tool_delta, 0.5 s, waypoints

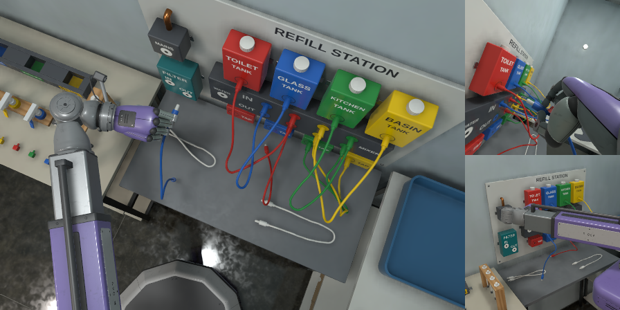R -140 853 308, 67 73 13, 73 -61 -31, 0, tips 18 36 105, 19 58 104, 7 32 70, -8 28 64, -17 31 56. Base. Camera 2017, -1 97 25, 100 1 0

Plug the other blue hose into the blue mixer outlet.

R500500500500500500500t503526472i505478484m500500501r500500499l500500501 B500500500
